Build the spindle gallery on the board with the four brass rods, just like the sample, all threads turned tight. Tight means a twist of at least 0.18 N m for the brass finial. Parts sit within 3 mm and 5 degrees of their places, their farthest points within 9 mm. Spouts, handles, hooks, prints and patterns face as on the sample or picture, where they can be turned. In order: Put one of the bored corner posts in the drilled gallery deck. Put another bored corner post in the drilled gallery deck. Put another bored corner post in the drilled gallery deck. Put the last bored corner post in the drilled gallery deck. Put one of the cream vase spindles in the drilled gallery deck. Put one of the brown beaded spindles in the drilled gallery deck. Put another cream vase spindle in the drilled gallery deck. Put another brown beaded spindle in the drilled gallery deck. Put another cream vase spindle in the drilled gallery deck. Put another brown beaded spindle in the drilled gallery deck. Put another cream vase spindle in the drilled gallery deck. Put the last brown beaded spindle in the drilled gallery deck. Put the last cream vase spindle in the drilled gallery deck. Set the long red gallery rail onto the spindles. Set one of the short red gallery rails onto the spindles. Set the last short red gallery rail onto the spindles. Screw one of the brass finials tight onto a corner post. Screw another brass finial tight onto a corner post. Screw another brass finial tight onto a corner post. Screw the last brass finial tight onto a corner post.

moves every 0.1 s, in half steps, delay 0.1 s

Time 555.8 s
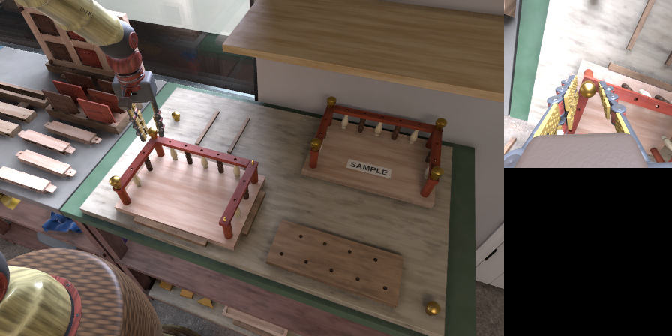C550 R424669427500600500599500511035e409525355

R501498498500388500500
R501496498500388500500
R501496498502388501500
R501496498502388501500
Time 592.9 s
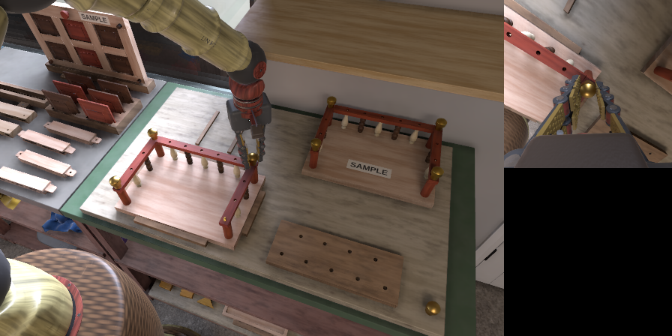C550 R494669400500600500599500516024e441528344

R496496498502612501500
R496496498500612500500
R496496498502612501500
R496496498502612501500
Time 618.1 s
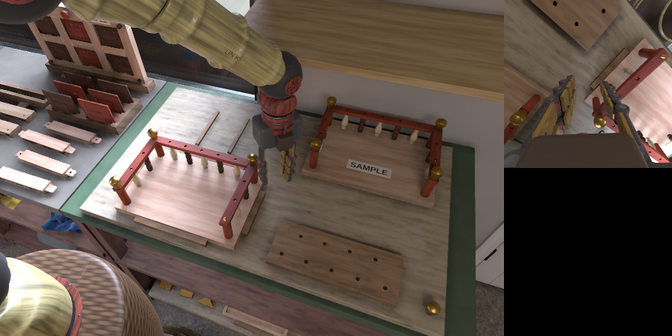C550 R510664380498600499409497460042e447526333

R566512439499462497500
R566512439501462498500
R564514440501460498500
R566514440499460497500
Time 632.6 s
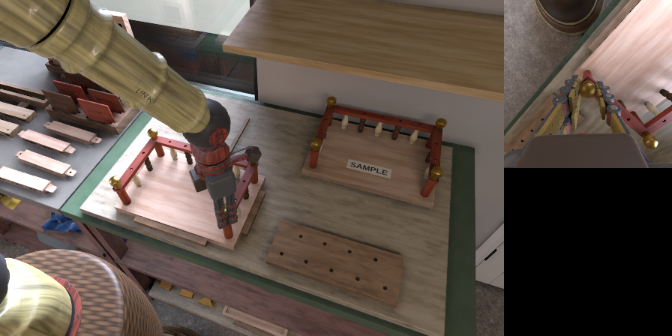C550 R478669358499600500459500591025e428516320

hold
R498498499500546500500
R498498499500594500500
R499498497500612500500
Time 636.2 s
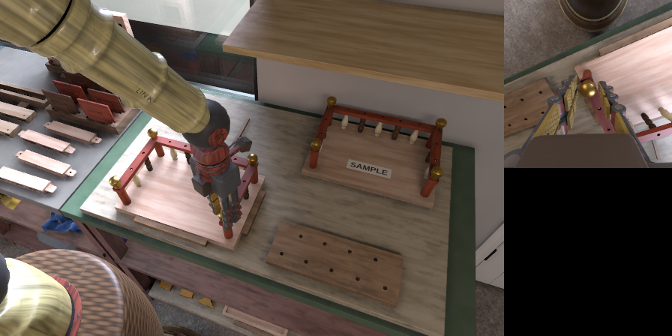C550 R478669358500600500426500567035e428516320

R499496497500454500500
R499496497500408500500
R498496499500390500500
R496496498501388498500
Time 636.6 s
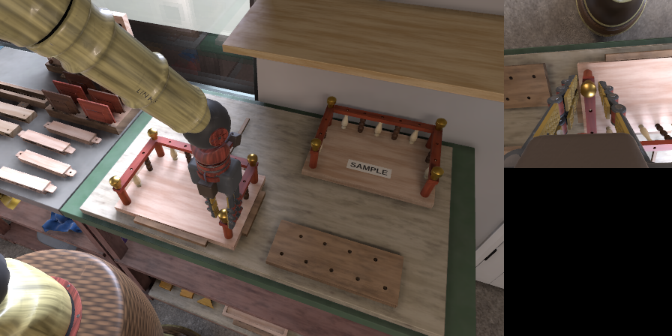C550 R478669358500600500404500529035e428516320

R496496498501388498500
R497498497500388500500
R499498497500388500500
R499498497500388500500
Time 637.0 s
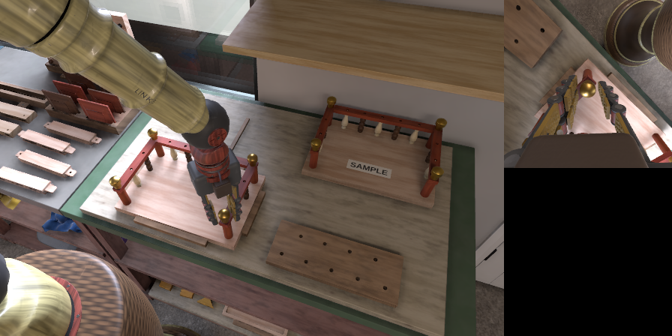C550 R478669358500600500414500449035e428516320

R498496499498388499500
R498496499498388499500
R498496499500388500500
R499496497500388500500
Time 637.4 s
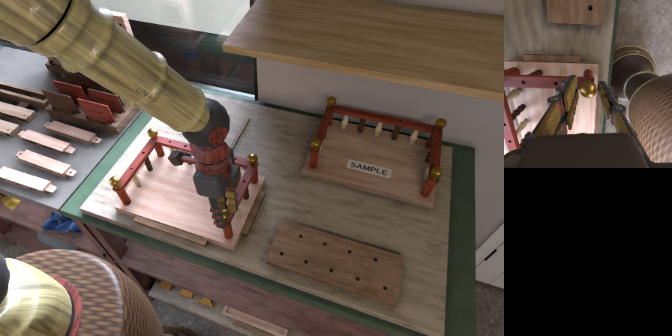C550 R478669358500600499481499402035e428516320

R499496497500388500500
R498498499500390500500
R496498498500390500500
R496498498500388500500
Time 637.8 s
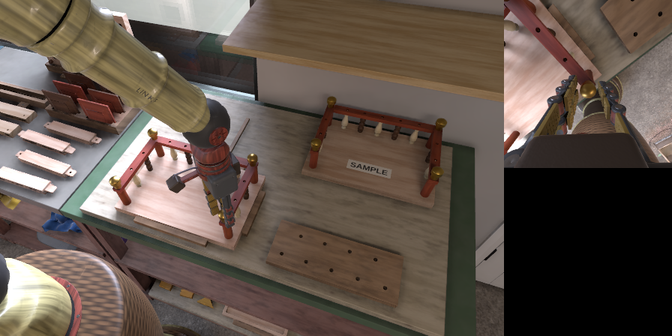C550 R478669358500600500551500414035e428516320

R499496497500388500500
R499496497501388498500
R498496499501388498500
R496498498500388500500
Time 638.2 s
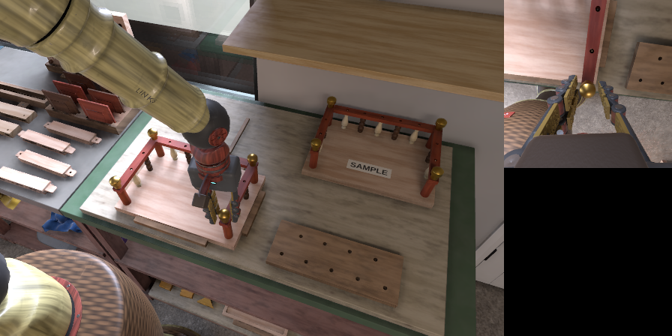C550 R478669358500600500598500480035e428516320

R498496499500388500500
R499496497500388500500
R499496497500388500500
R497498497500390500500
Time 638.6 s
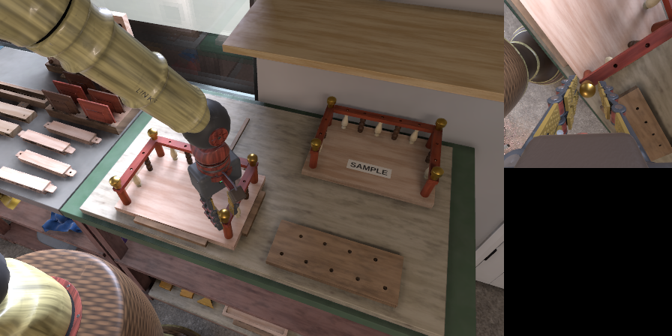C550 R478669358500600500580500559035e428516320

R496498498501390498500
R498498499501388498500
R498496499501388498500
R499496497500396500479
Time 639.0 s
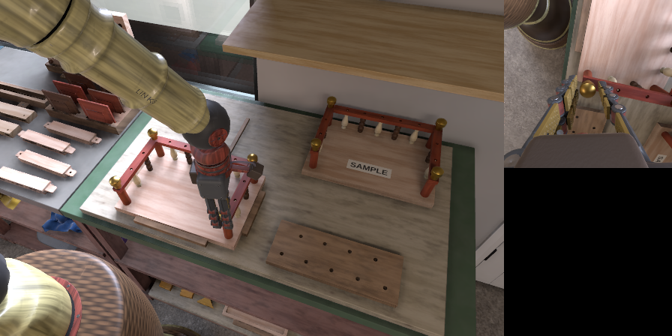C550 R478669358500600500500500600035e428516320

R497496497500432500500
R498496499500472500500
hold
hold
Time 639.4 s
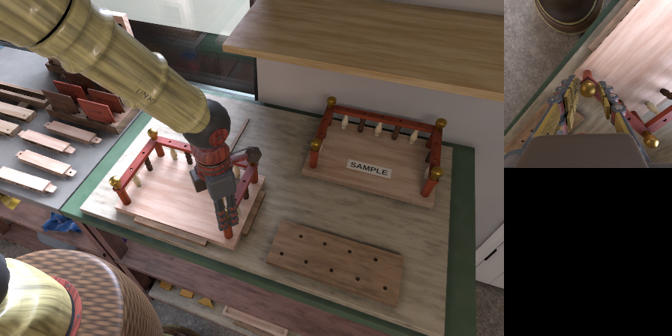C550 R478669358500600500459500591035e428516320

hold
hold
hold
hold
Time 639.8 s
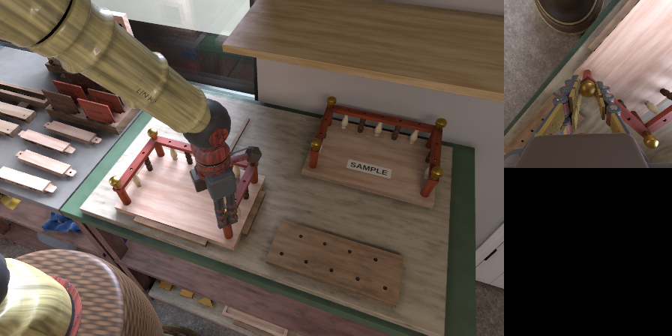C550 R478669358499600500460500591025e428516320

R496498498500546500500
R497498497500592500500
R496498498500612500500
R496498498500612500500
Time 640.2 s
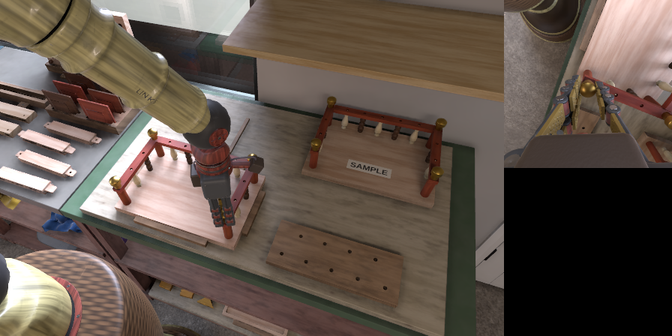C550 R478669358500600500502500600024e428516320

R496496498500612500500
R496496498500612500500
R498496499500612500500
R498496499500612500500
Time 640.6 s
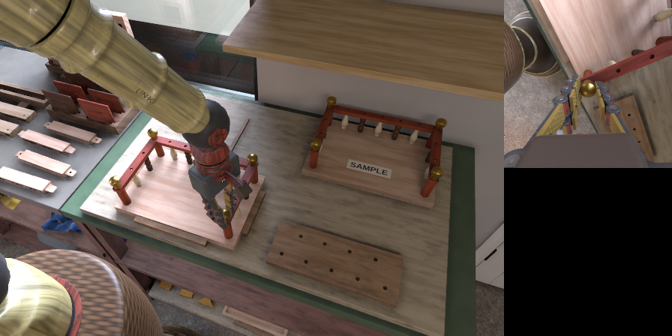C550 R478669358500600500576500565024e428516320

R498496499500612500500
R498496499502612501500
R498496499502612501500
R498496499502612501500
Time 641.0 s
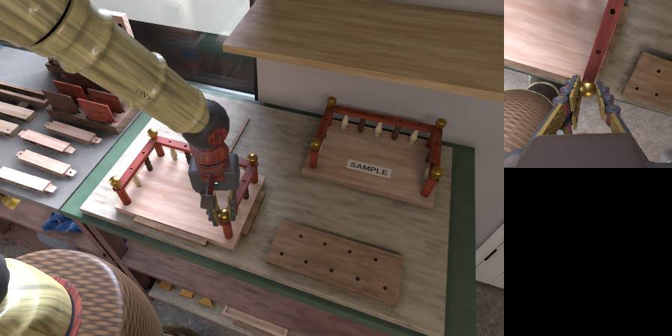C550 R478669358500600500599500488024e428516320

R498496499502614501500
R498496499502614501500
R498496499502612501500
R498496499502612501500
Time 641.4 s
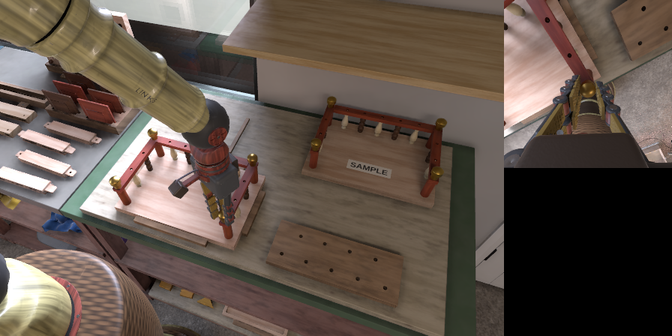C550 R478669358500600499557499418024e428516320

R498496499502612501500
R498496499503612499500
R498496499503612499500
R500496500503612499500
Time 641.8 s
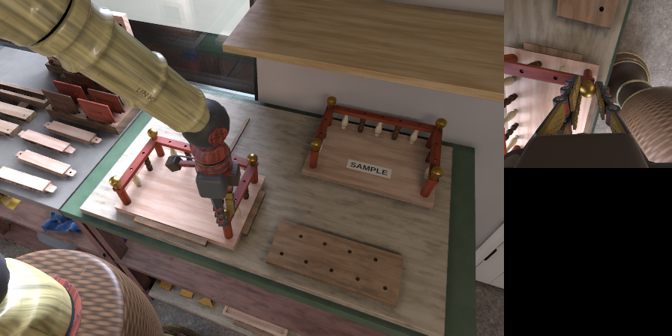C550 R477669358500600499477499403024e428516321

R498496499503612499500
R499496497503612499500
R499496497501612498500
R499496497501612498500
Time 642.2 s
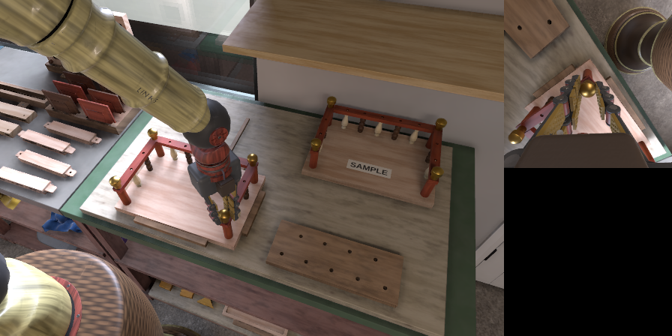C550 R478669358499600499412499452024e429516321

R499496497501612498500
R499496497501612498511
R499496497501612498500
R499496497500604500500
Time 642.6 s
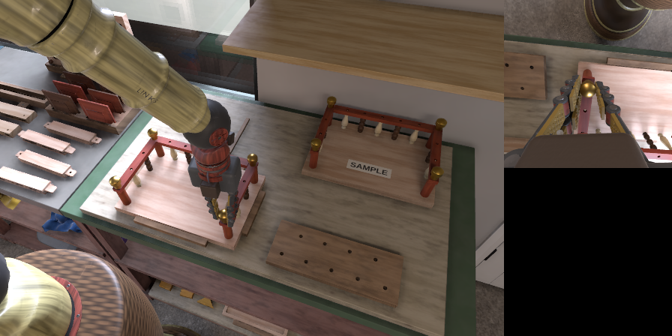C550 R478669358499600500406499533024e429516320

R499496497500566500500
R498496499501524498500
hold
hold
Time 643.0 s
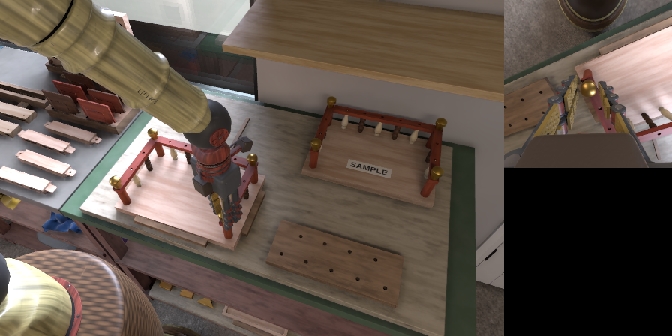C550 R478669358500600500426500567035e429516320

hold
hold
R497496497500454500500
R497496497500408500500
R499496497500390500500
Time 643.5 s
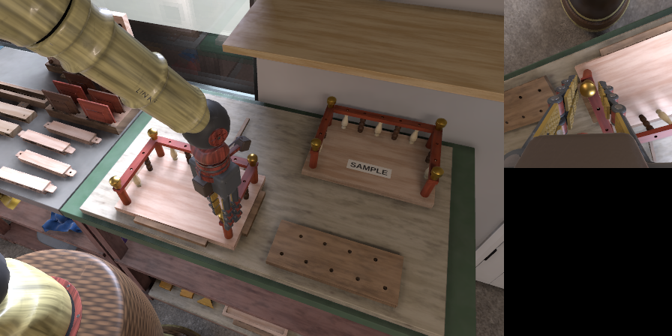C550 R478669358500600500418500557035e428516320

R498498499500388500500
R498498499501388498500
R498496499501388498500
R497496497500388500500
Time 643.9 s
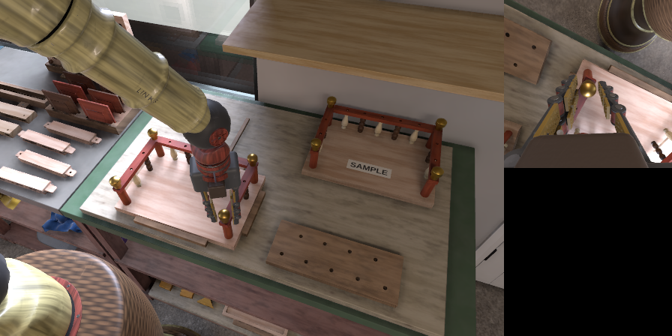C550 R478669358500600500403500478035e428516320

R497496497498388499500
R499498497500388500500
R498496499500388500500
R498496499500390500500
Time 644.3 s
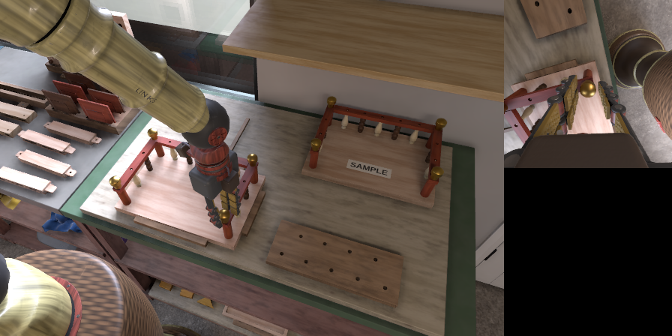C550 R478669358500600500452500413035e428516320

R498496499501390498500
R499498497501388498500
R497498497500388500500
R496496498500388500500
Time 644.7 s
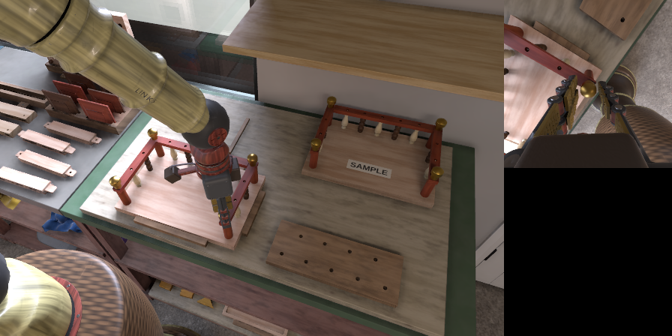C550 R478669358500600500532500405035e428516320

R498496499500388500500
R499496497498388499500
R499498497499388497500
R498498499501388498500
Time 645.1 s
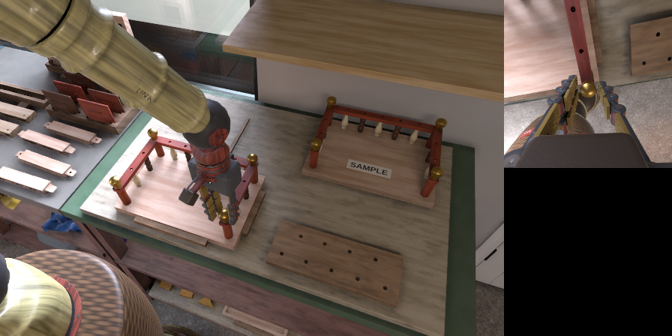C550 R478669358500600500592500460035e428516320

R496496498500390500500
R498496499500390500500
R498496499500388500500
R499498497500388500500
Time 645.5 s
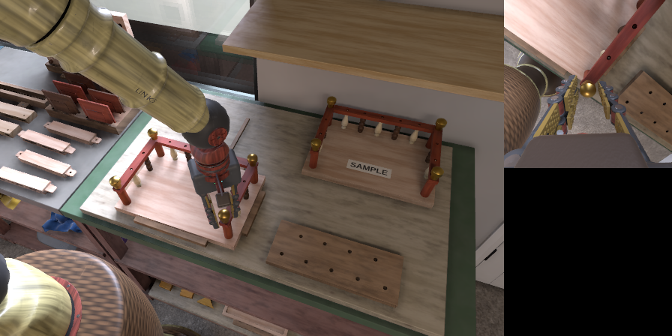C550 R478669358500600500591500541035e428516320

R499498497500388500500
R497498497501388498500
R496496498501388498500
R496496498500388500500
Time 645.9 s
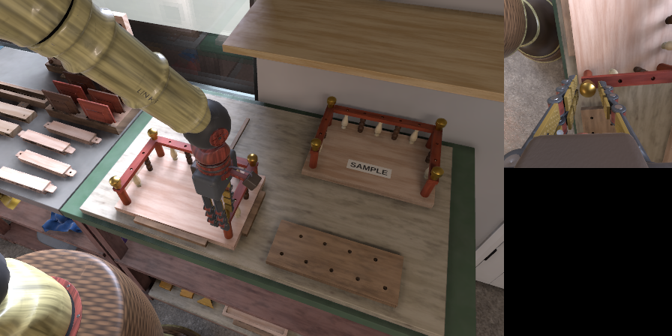C550 R478669358500600500531500595035e428516320

R498496499500396500479
R499496497500434500500
R499496497500474500500
R498496499501494498500
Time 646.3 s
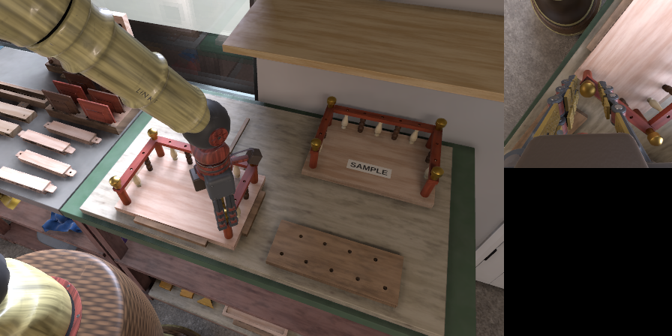C550 R478669358500600500462500593035e428516320

hold
R496498498500500500500
hold
hold
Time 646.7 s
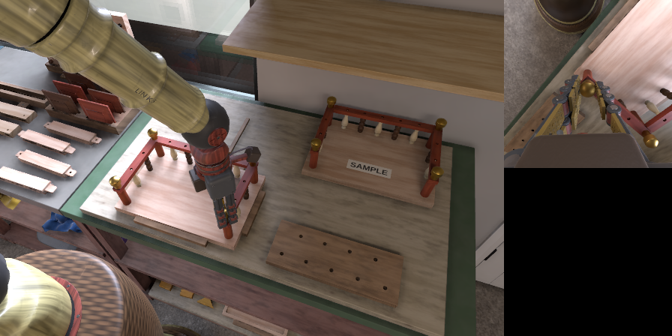C550 R478669358500600500460500592025e428516320

hold
R499498497500546500500
R499498497500592500500
R498498499500610500500
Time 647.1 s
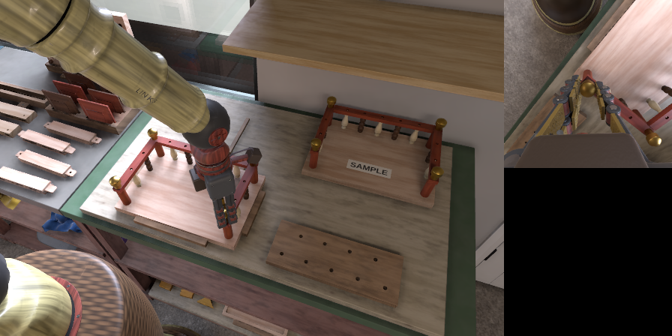C550 R478669358500600500463500593024e428516320

R498498499500612500500
R498498499500612500500
R498498499500612500500
R498496499502612501500
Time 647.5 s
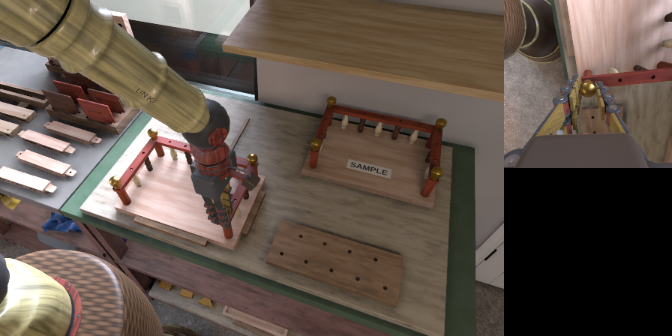C550 R478669358500600500552500586024e428516320

R498496499502612501500
R498496499502614501500
R498496499502614501500
R498496499502612501500
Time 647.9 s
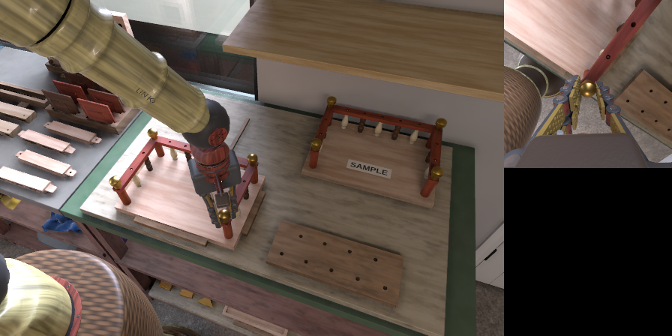C550 R478669358500600500598500518024e428516320

R498496499502612501500
R498496499502612501500
R498496499502612501500
R498496499502612501500
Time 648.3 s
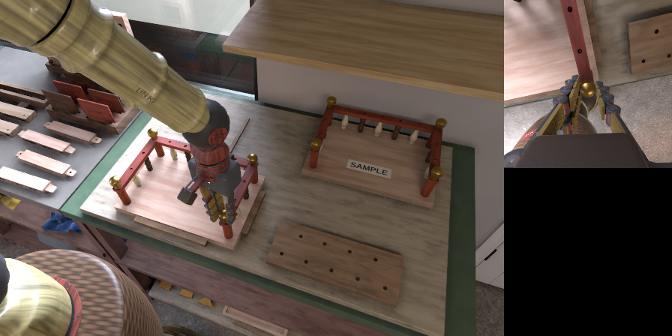C550 R478669358500600499580500439024e428516320

R498496499503612499500
R498496499503612499500
R498496499503612499500
R498496499503612499500
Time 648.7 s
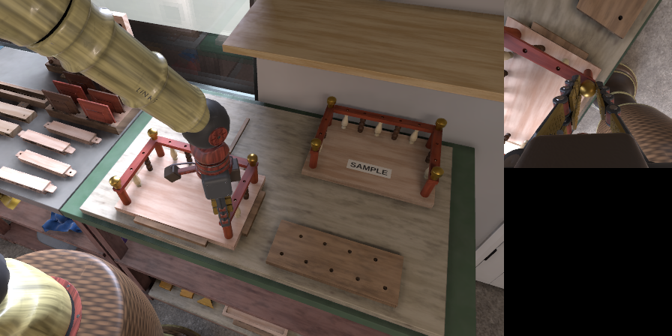C550 R478669358500600499519499402024e428516321

R498496499501612498500
R498496499501612498500
R498496499501612498500
R499496497501612498500
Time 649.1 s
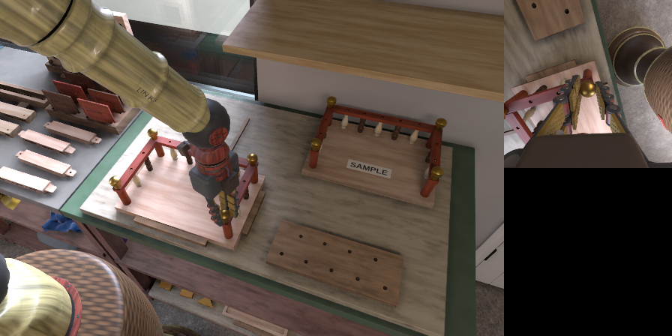C550 R477669358500600499432499427024e428516321

R499496497501612498500
R499496497501612498500
R499496497501612498510
R499496497501612498500
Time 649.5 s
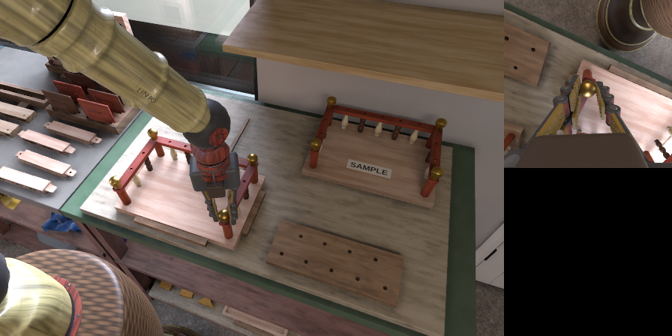C550 R478669358499600500400499502024e428516320

R499496497500606500500
R499496497500566500500
R499496497501524498500
hold
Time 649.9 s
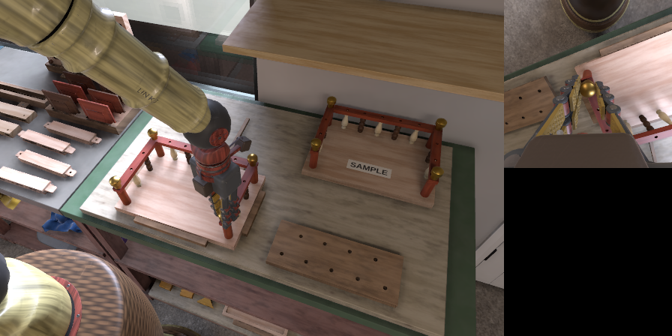C550 R478669358499600500425500566026e429516320

hold
hold
hold
R496496498500454500500
R496496498500410500500
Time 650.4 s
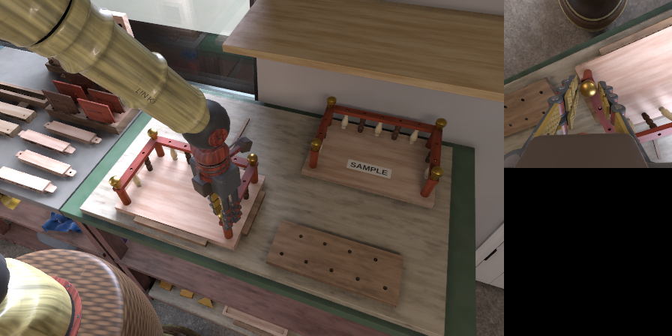C550 R478669358500600500426500567034e428516320

R498496499500392500500
R499498497500392500500
R499498497500392500500
R497496497500392500500
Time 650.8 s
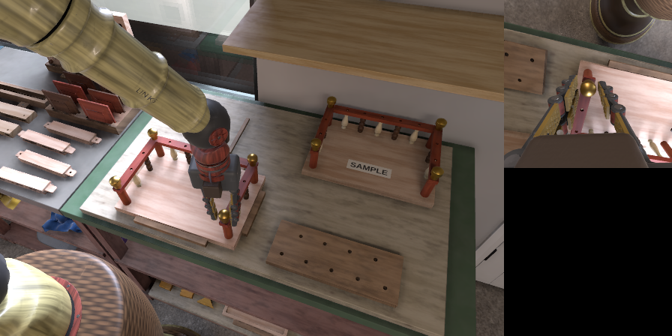C550 R478669358500600500400500501034e428516320

R496496498501390498500
R498496499501390498500
R498496499500392500500
R499496497500392500500
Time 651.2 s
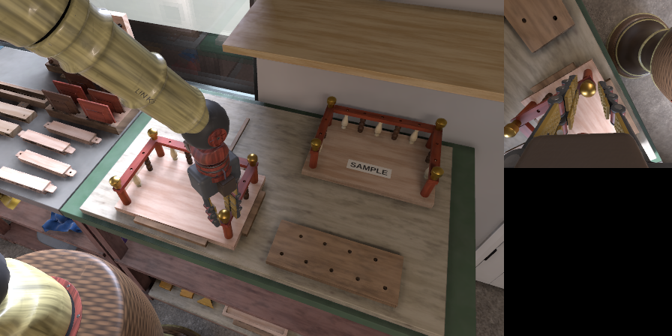C550 R478669358500600500431500428034e428516320

R499498497500392500500
R499498497498392499500
R498496499499392497500
R496496498501390498500
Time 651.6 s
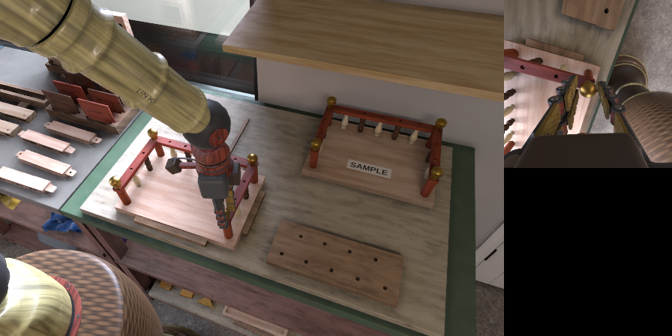C550 R478669358500600500505500400034e428516320

R496496498500390500500
R499498497500392500500
R499498497500392500500
R498498499500392500500
